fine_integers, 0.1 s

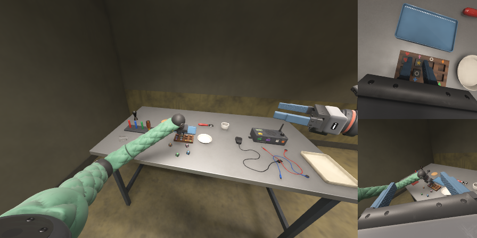R 596 -160 444, 38 92 -7, 92 -38 -7, 110. L 862 279 54, 52 9 -85, 17 -99 0, 26. Camera 147 31 615, 81 30 -50, 35 -94 0
59550,-16027,44362,-15739,-9751,-13933,11000,86200,27878,5381,-29671,-2557,-8450,2579

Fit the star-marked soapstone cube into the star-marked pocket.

59526,-16032,44381,-15734,-9759,-13951,11000,86839,27300,5110,-29654,-2567,-8491,2579
